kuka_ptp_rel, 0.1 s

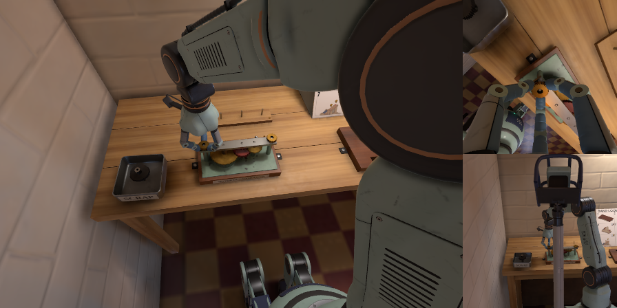R joints -30 13 100 -6 57 100, 401 228 110, 1 1 -100, 38 -92 0, 22, tips 0 -19 146, 17 9 146, -15 10 146. Torso joints 158. Base. Camera 52 200 575, 55 -8 -83, -14 -99 0

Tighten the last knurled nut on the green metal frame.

PTP_REL {A1 0.01, A2 0.00, A3 0.02, A4 -0.11, A5 -0.10, A6 5.88}
GRIP(7.0)
